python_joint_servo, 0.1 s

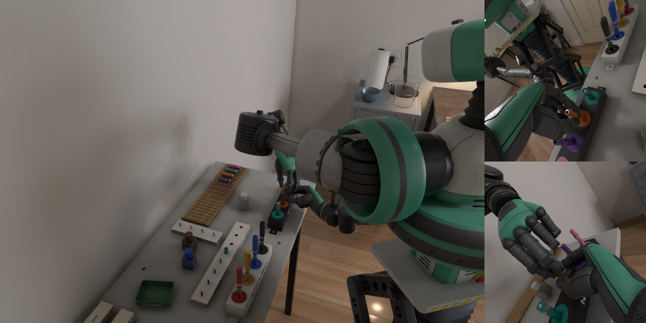R joints 27 5 -75 77 116 43 -2, 457 200 73, 44 87 -21, 89 -45 1, 7, tips 17 36 124, 25 59 125, 7 58 125, -11 43 56, -22 42 51. L joints 87 32 -106 64 121 -96 -134, 464 199 110, -1 0 -100, 95 31 -1, 20, tips 16 -30 125, 23 -66 125, 6 -65 125, -10 -40 63, -22 -40 56. Torso joints 294. Base. Camera -469 573 840, 82 -20 -54, -24 -97 0
right.servo_j([0.469, 0.085, -1.308, 1.342, 2.023, 0.747, -0.042])
right.gripper.move(0.007)
right.move_thumb(0.017, 0.036, 0.124)
right.move_index(0.025, 0.059, 0.125)
right.move_middle(0.007, 0.058, 0.125)
right.move_ring(-0.011, 0.043, 0.056)
right.move_little(-0.022, 0.042, 0.051)
left.servo_j([1.526, 0.565, -1.850, 1.111, 2.114, -1.668, -2.335])
left.gripper.move(0.020)
left.move_thumb(0.016, -0.030, 0.125)
left.move_index(0.023, -0.066, 0.125)
left.move_middle(0.006, -0.065, 0.125)
left.move_ring(-0.010, -0.040, 0.063)
left.move_little(-0.022, -0.040, 0.056)
torso.move(0.294)
base.move(0.000, 0.000, 0.000)

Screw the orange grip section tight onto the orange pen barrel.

right.servo_j([0.469, 0.085, -1.308, 1.343, 2.023, 0.747, -0.041])
right.gripper.move(0.000)
right.move_thumb(0.019, 0.061, 0.113)
right.move_index(0.022, 0.047, 0.120)
right.move_middle(0.005, 0.044, 0.118)
right.move_ring(-0.011, 0.043, 0.055)
right.move_little(-0.022, 0.041, 0.051)
left.servo_j([1.498, 0.743, -1.791, 1.252, 2.206, -1.432, -1.942])
left.move_thumb(0.016, -0.030, 0.124)
left.move_index(0.023, -0.065, 0.125)
left.move_ring(-0.010, -0.040, 0.065)
left.move_little(-0.022, -0.040, 0.058)
